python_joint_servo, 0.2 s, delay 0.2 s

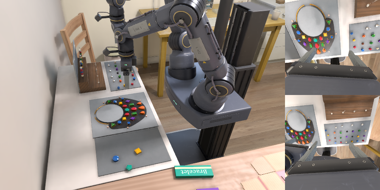R joints -12 12 6 99 -21 77 24, 408 -179 1034, 0 0 -100, 0 -100 0, 110. L joints -30 38 11 97 -25 62 41, 400 -28 931, 0 0 -100, -23 -97 0, 110. Torso joints 463. Camera 555 830 1497, -21 -77 -61, -97 26 0
right.servo_j([-0.213, 0.209, 0.097, 1.720, -0.363, 1.339, 0.415])
right.gripper.move(0.110)
left.servo_j([-0.520, 0.657, 0.196, 1.687, -0.439, 1.085, 0.724])
left.gripper.move(0.110)
torso.move(0.463)

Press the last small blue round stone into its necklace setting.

finish()
